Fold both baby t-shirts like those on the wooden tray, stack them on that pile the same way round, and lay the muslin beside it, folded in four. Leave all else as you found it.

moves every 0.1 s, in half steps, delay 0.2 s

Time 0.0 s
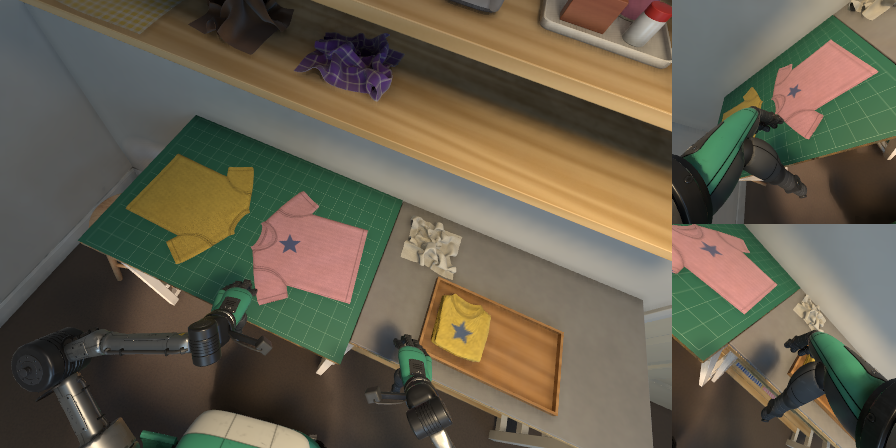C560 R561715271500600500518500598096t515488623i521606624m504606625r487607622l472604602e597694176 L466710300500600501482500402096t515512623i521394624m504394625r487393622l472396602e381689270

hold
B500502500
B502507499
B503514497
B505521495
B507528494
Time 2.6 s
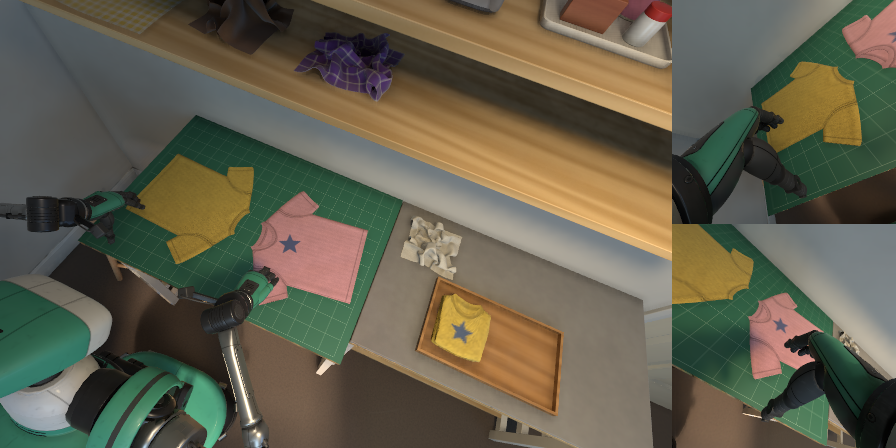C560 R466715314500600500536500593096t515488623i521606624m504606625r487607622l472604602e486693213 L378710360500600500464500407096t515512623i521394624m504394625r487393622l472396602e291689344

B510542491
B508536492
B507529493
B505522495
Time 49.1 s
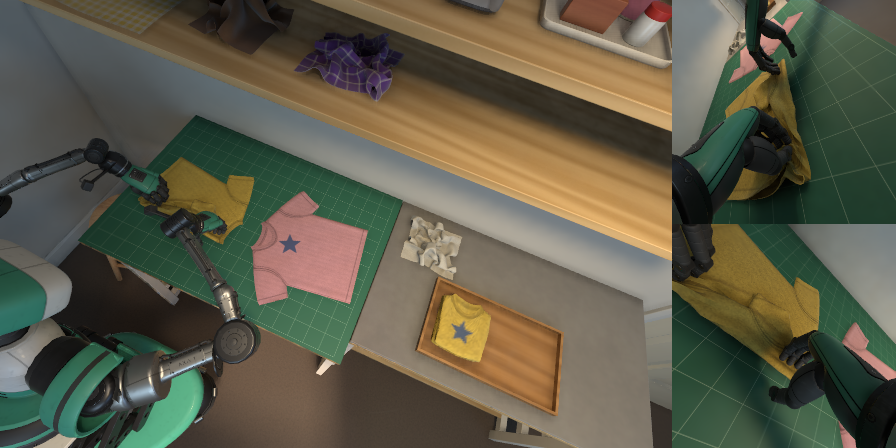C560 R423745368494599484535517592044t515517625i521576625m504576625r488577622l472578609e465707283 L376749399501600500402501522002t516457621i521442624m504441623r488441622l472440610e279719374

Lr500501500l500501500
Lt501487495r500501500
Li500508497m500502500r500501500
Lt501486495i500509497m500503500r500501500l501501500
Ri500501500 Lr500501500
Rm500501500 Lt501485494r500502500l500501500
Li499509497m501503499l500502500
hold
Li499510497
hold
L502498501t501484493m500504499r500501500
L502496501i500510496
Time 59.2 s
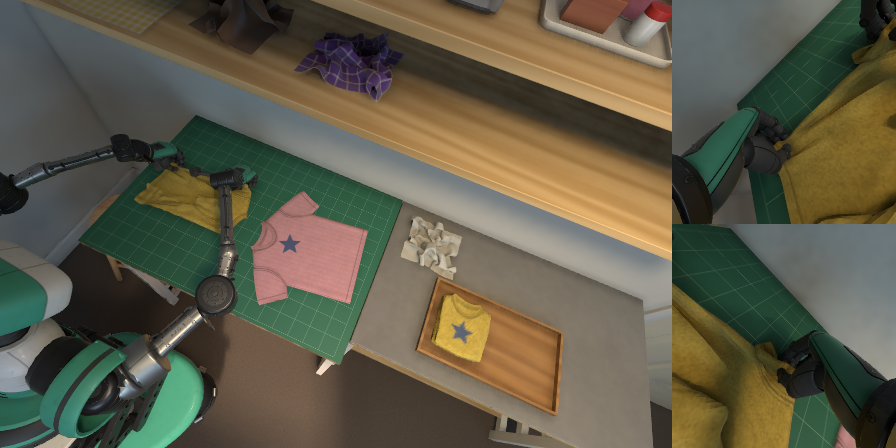C560 R443747419500600502519498598001t516546620i520562625m504562623r487561622l472563609e448712310 L384749434501600502449502414002t517454619i521438624m504437624r488438622l473436609e294710376

Rm500496499 Lt501487494i500514495m500506498r500502500l500502500
Rl500499500 L498514496
hold
L498512499r500501500
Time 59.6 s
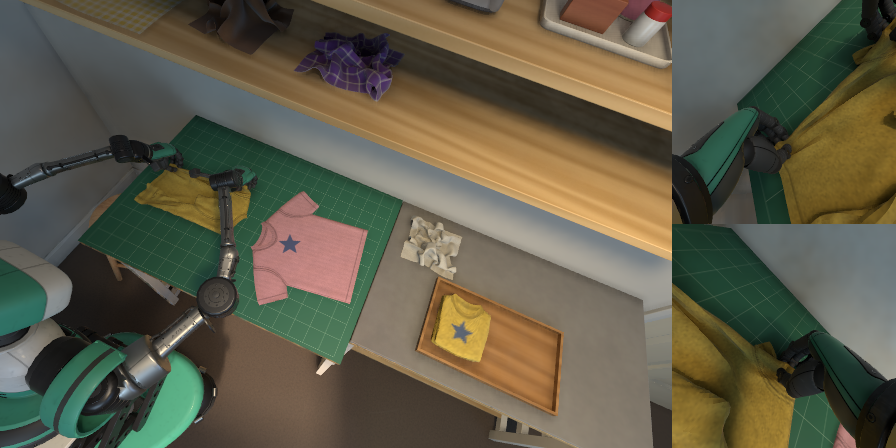C560 R443747418500600502519498598000t517547620i521562625m504561623r487559622l472561609e449712309 L383749434501600502449502414001t517454620i521438625m504438624r488441622l472439609e293710376

L498512499t501486493
Ri499485495m500496499
Ll500501500
Rr500499500
Rt501514494
hold
Rm501496499l500499500
Rm501495499
Ri499484495r500499500
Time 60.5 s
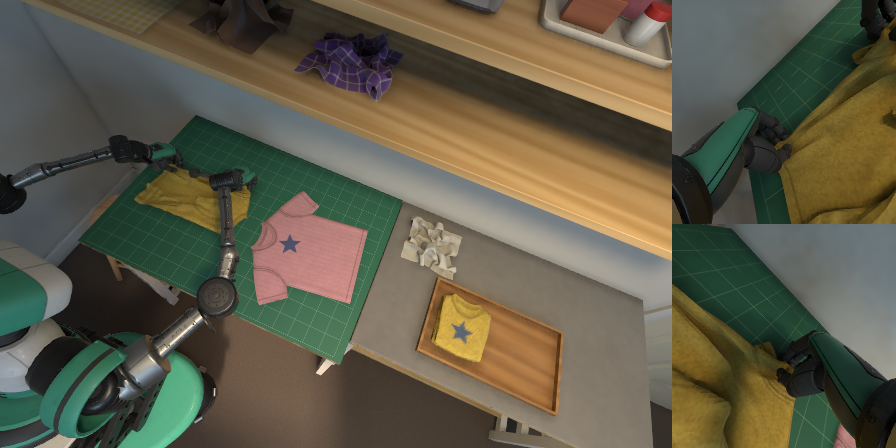C560 R443747418500600502519498598000t517547620i521562625m504561624r487558622l472560609e449712309 L383749433501600502449502414000t517454620i521438625m504438624r488442622l472441609e293710376

R501514498
Rt501514493
Rt502515493l500499500
hold
R501510498 L500510500
R501506498i500483494m500495498r500499500 L500508500
R501500498 L500504500i499514495
R501494498m500494498 L498502499
R501488498t501516492 L498498499
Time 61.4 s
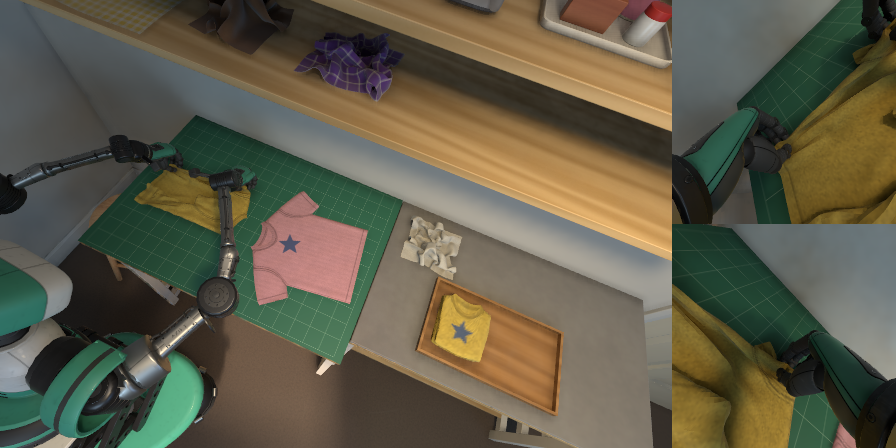C560 R442747418500600502519498598000t517547621i521562625m504560624r487556622l472558609e449712309 L383749433501600501449502414000t517454620i521438625m504438624r488442622l472441609e293710376

R501484498l500499500 L498496499499500502500m501506498
R499484497 L499492497
R498486496500502500500 L499490497
R495486492r500499500 L499490497i499514495r500501500
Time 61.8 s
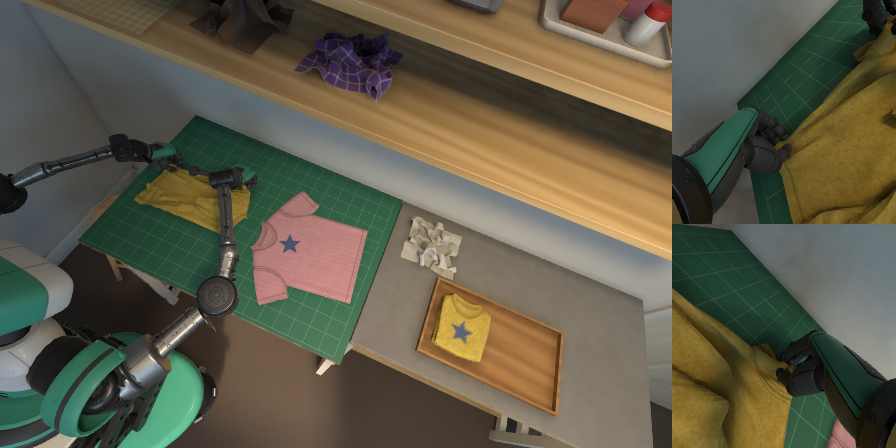C560 R443744417500600501519499598000t517546621i522561625m504559624r487556622l472558609e449711309 L383749433500600501449501414000t517454620i521438625m504438624r488442622l472441609e293710376

R494486491501502498500 L498492499
R493486488503504499500 L498492496503500499500
R493486486503504499500 L498492496i500515495
R491488485503504499500 L497492493504500498500
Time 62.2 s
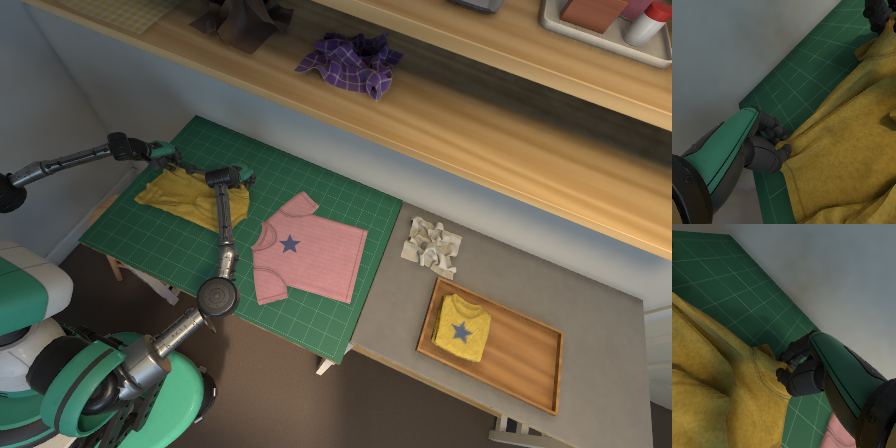C560 R442741416501600502520498598000t517546621i522561625m504559624r487555622l472557609e450710309 L383747433500600501449501414000t517454620i520439625m504438624r488443622l472441609e293709375

R490490482503506499500 L495494492504500498500t501485493
R490490482503506499500 L495496492504500498500m500506498l500501500
R490490482506504499500 L495496492504500498500
R489492483506504499500 L495496492504500498500
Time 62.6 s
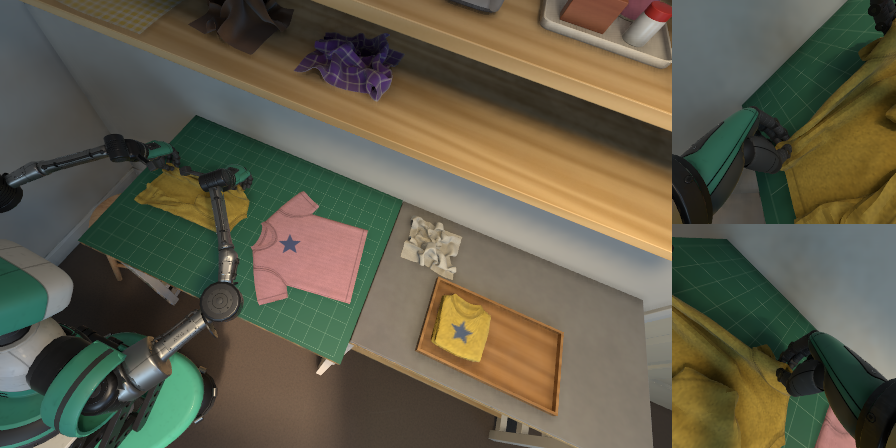C560 R440739413501600504524496597000t517546621i522561625m504559624r487555622l472557609e452709306 L382745432502600504449504414000t517454620i521439625m504438624r488443622l472441609e291709375

R489496483503506499500 L495496492504500498500t501484493m500507498r500501500
R491496485503506499500e509492487 L497496493504500498500i499515495
R492496487503504499500 L496498495504500498500
R494496491 L498498496t501484492i499516494m500507497r500501500l500501500
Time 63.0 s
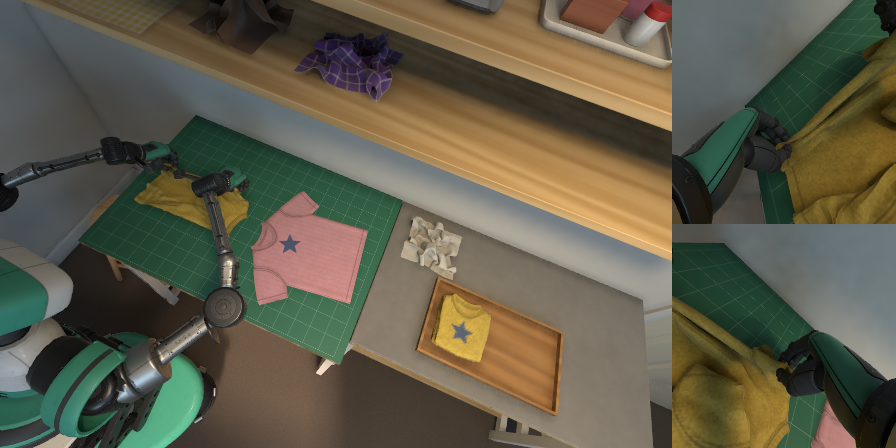C560 R438737409502600507528492596000t517546621i522561625m504559624r487555622l472557609e455709302 L382744430503600507449508414000t517454621i521439625m504439625r488443622l472442609e289709375

Lt501483492i499517494m500508497
R500502500500500500500
Lr500501500l500501500
hold
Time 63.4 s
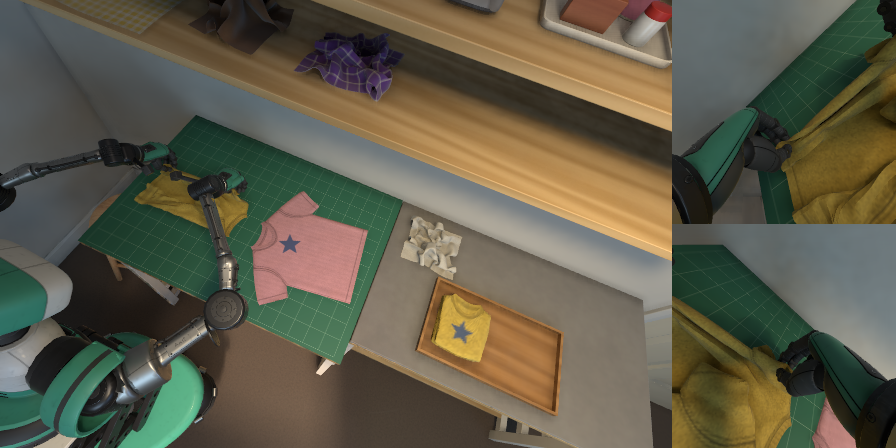C560 R437737408503600508529491595000t517546621i522561625m504559624r487555622l472557609e456708301 L381744430504600508449509414000t517454621i521439626m504439625r488444622l472442609e287709375

Lt502482491r500501500l500501500
L498500499
hold
R497500493503500499500 L498500496501500498500
R495500490504502498500 L497498493
R493500486506504499500 L494496491504500498500
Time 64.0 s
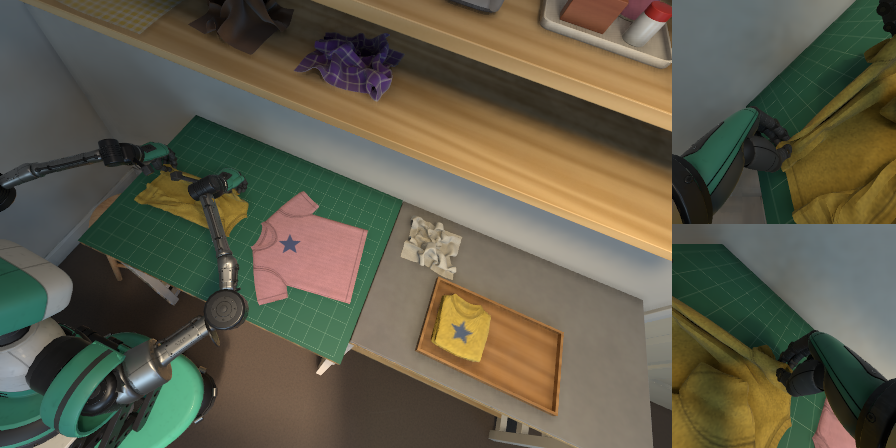C560 R437737408503600509529491595000t517546621i522561625m504559624r487555622l472557609e456708301 L381744430504600508449509415000t517454621i521439626m503440625r488446622l472444609e287709375

R492498483506504499500 L492496490505498496500
R489500481506504499500 L492498487505498496500
R489502481508504498500 L494498487505498496500
R490504479508506498500 L493500488507498497500
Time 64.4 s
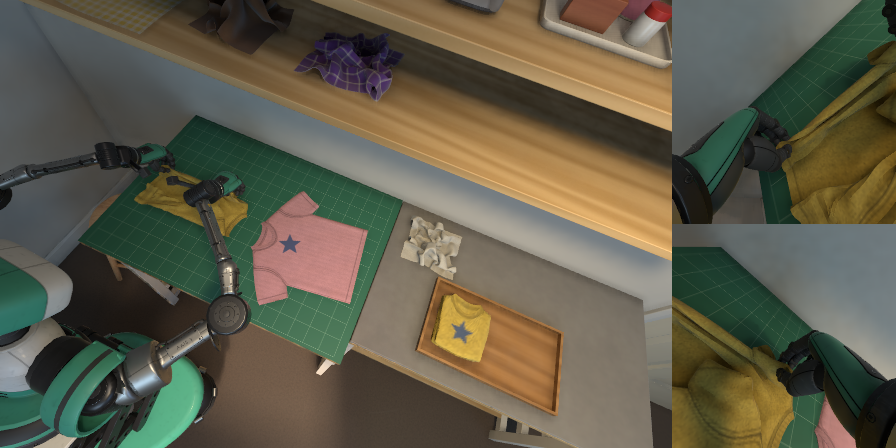C560 R435737405504599513531487594000t517546621i522561625m504559624r487555622l472557609e458708298 L380743428507599511450513414000t517454621i521439626m503440625r488446622l472444609e284709375

R491504480507506497500 L493500488507500497500
R490506482508504495500 L493502488507500497500
R489510483508504495500 L493504488505498496500
R491512485508504498500 L495506490505498496500
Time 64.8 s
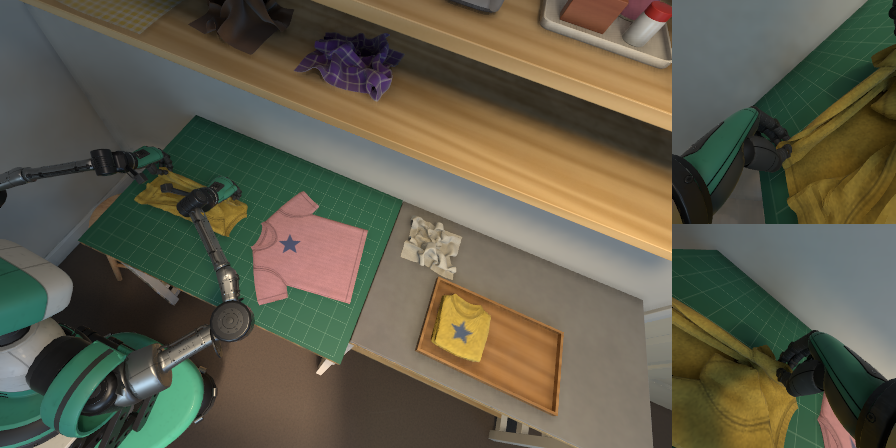C560 R433738401507598518535481592000t517547621i522561625m504559624r487555622l472557609e460709294 L379743426509598516451518415000t517454621i521439626m503440625r488446622l472444609e281710374

R490512486508504498500 L495504492505498496500
R492510487507502497500 L497504493504498498500
R495508490504502498500 L497504493503500499500
R497506493503502499500 L498502496503500499500
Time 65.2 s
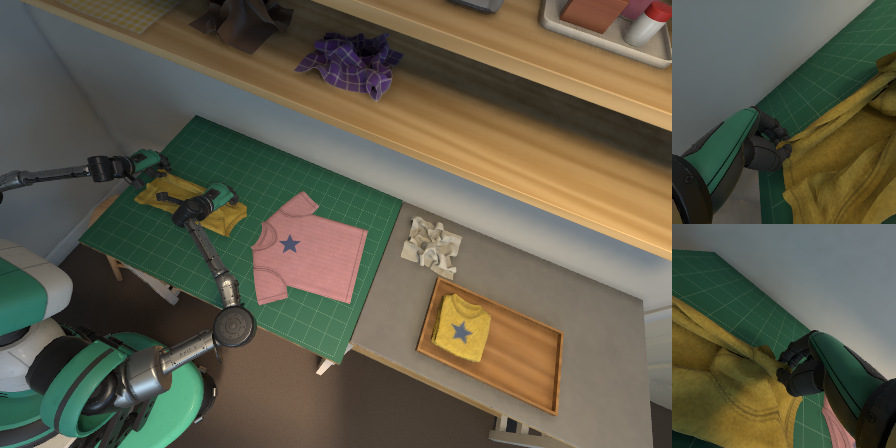C560 R431741398510597524537474589000t517547621i522561625m504559624r487555622l472557609e462711291 L378744424512597520453523415000t517454621i521439626m503439625r488446622l472444609e278711373

hold
hold
hold
R500498500494500501500t501514494i498484495e498490503 L498498499496500502500t501484492i499516494e503490499
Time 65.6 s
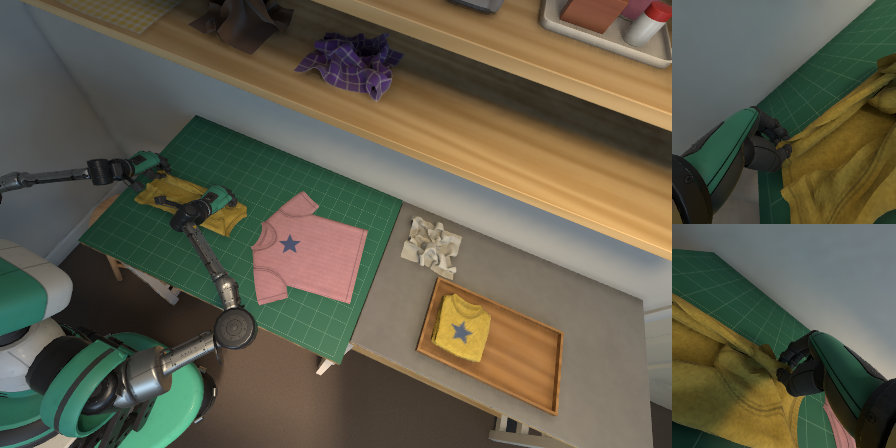C560 R431742397511596526537472589000t517547621i522561625m504559624r487555622l472557609e463712290 L378745423512597521453524415000t517454621i521439626m503439625r488446622l472444609e277711373

R499498497491500503500t500504498i499490497m500499500r500503500l500503500e496486507 L498498496492500505500t500494497i500510496m501505498r500497500l500497500
R498496496488500504500t499490503i499498499m500502501r500507500l500506500 L499498494490500505500t499509502i500502499m501500499r500493500l500493500
R498498496487500506500t499486503i500500499m500503501 L499500494490500505500t499513503i500500499m501500500
R498496496487500506500t499482503i500506500m500507501r500508500l500508500 L498496496490500505500t498518503i500494500m500494500r500492500l500492500
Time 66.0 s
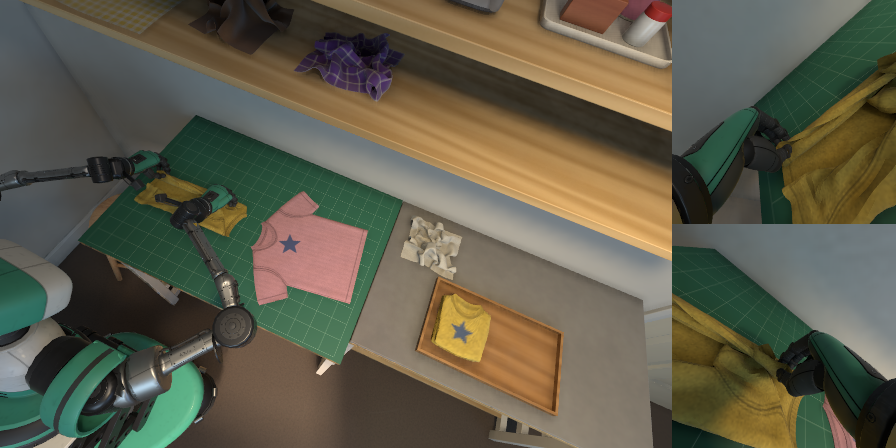C560 R431742397509597521538477590000t516545621i521561626m504559624r487556622l472559609e462710291 L377744423510598518452520414000t517455621i521440626m504440625r488444622l472442609e277710373

R499496494488500504500t499490502i500504501m500503501r500502500l501503500 L498496496490500505500t499510502i500496501m500497501r500497500l500497500
R499496494488500504500t500492500i500506500m500506500r500506500l501506500 L498496496491500506500t500509500i500493500m500494500r500493500l500493500
R498496496487500506500t500498500i500502500m500502500r500503500l500502500 L499496494491500506500t500502500i500498500m500498500r500497500l500498500
R498496496487500506500t500495500i500506500m500506500r500507500l500506500 L498496496490500505500t500505500i500494500m500494500r500493500l500494500
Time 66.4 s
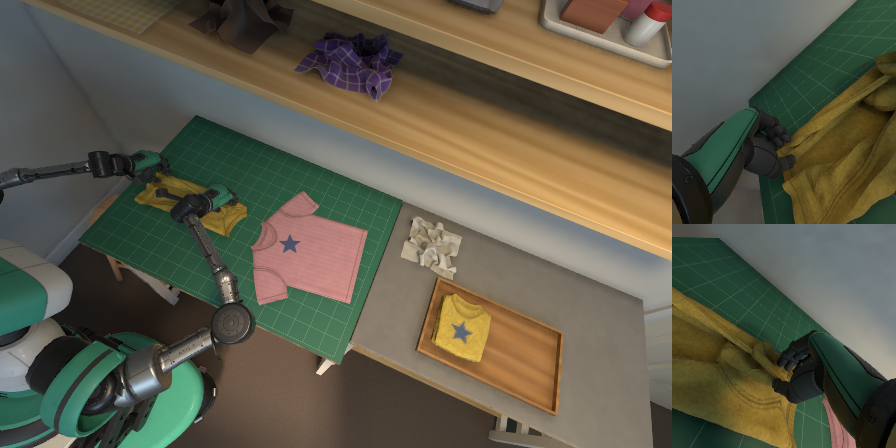C560 R430741396506599512539487591021t515529625i521564626m504564625r487564622l472566609e461709293 L377744422506599510452512413020t515471625i521436625m504436625r488436622l472434609e279709374

R498496496490500505500 L498496496490500505500r500496500
R495496490491500503500r500503500 L495496490491500506500
R492494483493500503500 L494496484494500506500
R493490481496500502500 L492494483496500502500
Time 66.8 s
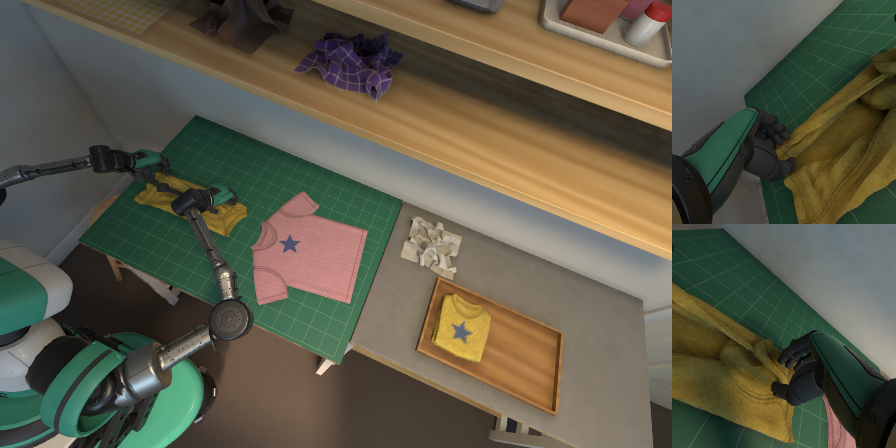C560 R430741394502600503539496592031t515524624i521570625m504570625r487571622l473572609e460708295 L376744421502600503452503413031t515476624i521430625m504430625r488430622l472428609e282708374

R495486482496500502500 L491490485497500501500
R494476487 L492480487
R495464490 L495472490
R498460492 L495464492e499480497
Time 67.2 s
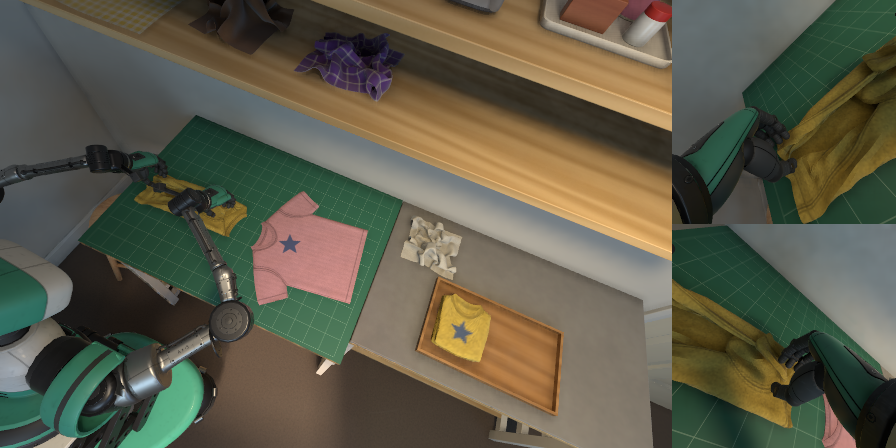C560 R428738391500600500539500592032t515523625i521570626m504570625r487571622l473572609e460707294 L374742417500600500452500413032t515476624i521430625m504430625r488429622l472428609e281707374

R501462491 L494464494
R507464490500496500500 L495464497
R510466488500492500500 L497466498500502500500
R516470486500490500500 L498466499500506500500
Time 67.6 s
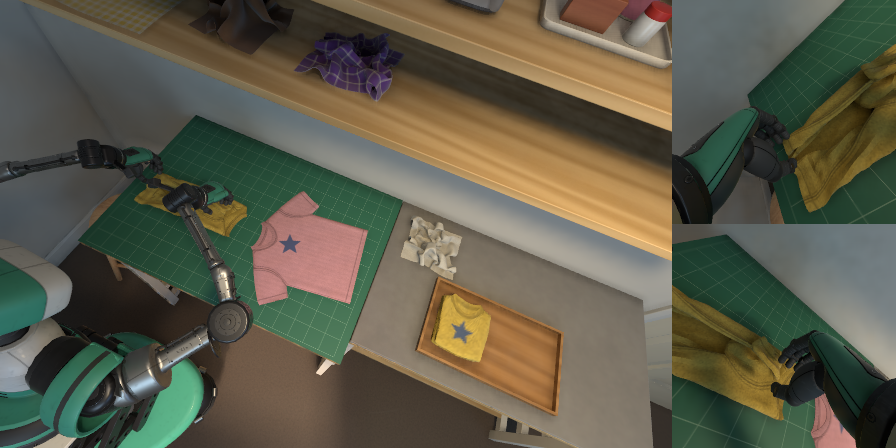C560 R428730389500600500538500592032t515523625i521570626m504570625r487571622l473572609e460705294 L373735416500600500452500412032t515476624i521430625m504430625r488429622l472428609e280704373

R521470485500488500500e509486479 L497466501500506500500
R523474486500486500500e510490478 L496468499500506500500
R523476486500486500500 L496472499500506500500
R519482489500488500500 L496478499500504500500
